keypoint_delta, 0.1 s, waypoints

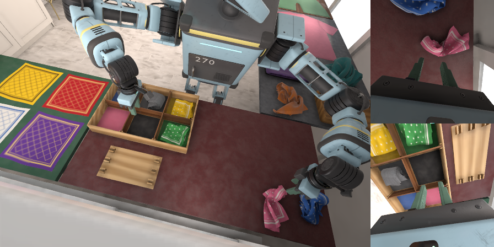R -160 590 411, 1 100 -1, -23 -1 -97, 30. L 476 644 119, 0 100 -1, -67 0 -74, 42. Base. Camera 793, 7 86 51, 100 -9 0

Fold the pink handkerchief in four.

R501500500 L504508483499501499499501499 B499500500
